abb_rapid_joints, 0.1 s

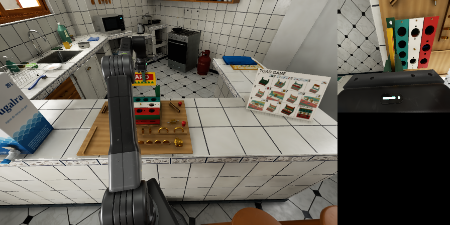R joints 23 60 24 0 96 -82, 689 -339 231, 0 1 -100, -86 51 1, 6. Torso joints 538. Base. Head -32 42. Camera -96 -46 675, 63 -39 -67, -53 -85 0
MoveAbsJ [23.1,59.7,24.1,0.2,96.4,-82.4], vmax, fine, tool0;
g_MoveTo 5.6;
Set_torso [537.6];
Set_base [0.0,0.0,0.0];
Set_head [-31.8,42.1];

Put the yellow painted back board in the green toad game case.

MoveAbsJ [23.1,59.4,25.4,0.1,95.0,-82.4], vmax, fine, tool0;
g_MoveTo 0.0;
Set_base [0.1,0.0,0.0];
